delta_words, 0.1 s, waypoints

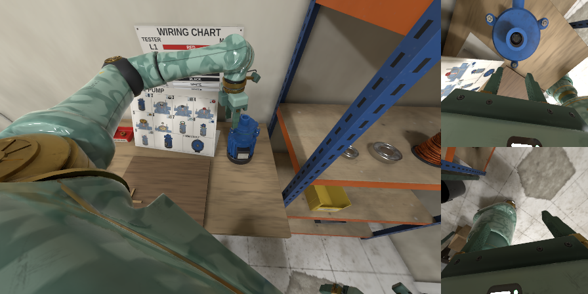R 350 606 -85, 0 100 -1, 73 -1 -68, 110. L 40 346 418, 0 100 0, 35 0 -94, 48. Base. Head 36 50. Camera 593, 0 77 64, 100 0 0

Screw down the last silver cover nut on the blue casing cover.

R right 0 tipaway 0 L left 18 up 35 near 16 ccw 8 open 23 B500500500 E502500
